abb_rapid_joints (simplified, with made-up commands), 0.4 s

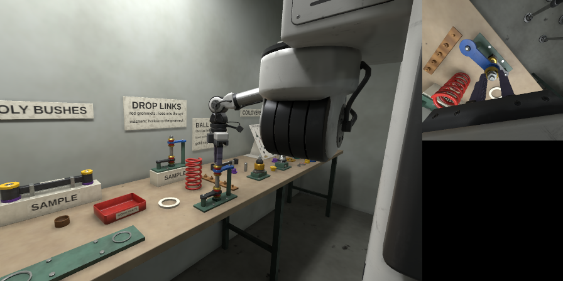R joints 88 110 -99 109 -74 76 141, 632 -271 915, 0 -1 -100, -83 55 0, 26. Torso joints 621. Base. Camera 137 324 1119, 66 -73 -15, -74 -67 2
MoveAbsJ [88.0,109.8,-99.0,108.6,-73.9,76.0,140.7], v10, fine, tool0;
g_MoveTo 26.2;
Set_torso [620.9];
Set_base [0.0,0.0,0.0];

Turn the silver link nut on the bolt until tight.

MoveAbsJ [88.6,105.8,-95.9,108.5,-76.9,80.0,97.1], v40, fine, tool0;
Set_torso [619.8];
Set_base [-0.1,-0.1,0.0];
